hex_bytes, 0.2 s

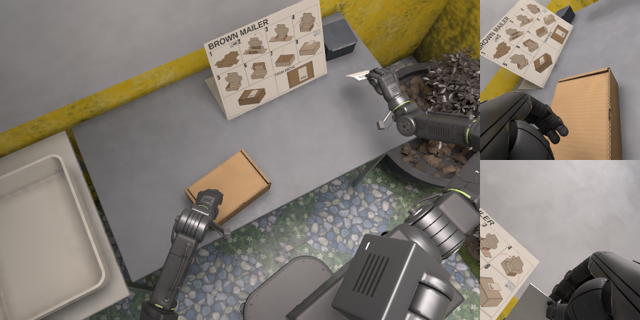R 410 1075 691, -37 57 73, -26 -82 51, 0, tips 13 36 104, 18 45 105, 3 44 105, -11 39 101, -23 41 92. L -71 1099 270, 4 100 -4, -23 -3 -97, 28, tips 13 -19 104, 17 -60 106, 3 -60 105, -11 -61 102, -23 -62 92. Base. Camera 2050, 0 93 36, 100 0 0

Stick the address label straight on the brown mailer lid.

A4C7C57A880185E7C0FFF800800800800800800800800800800800800800800800800800800800800800A61800800800800800800800800800800800800800800800800800800
